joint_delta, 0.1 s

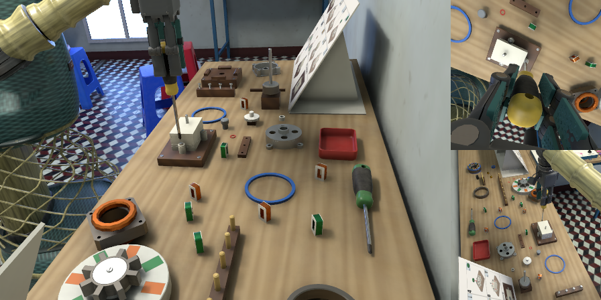R joints 114 -10 -96 101 65 -95 100, 550 -645 218, -1 0 -100, -22 -97 0, 31. Torso joints 412. Camera 562 -1341 423, 10 86 -51, 98 -16 -8

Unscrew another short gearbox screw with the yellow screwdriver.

R497501500500503500524491
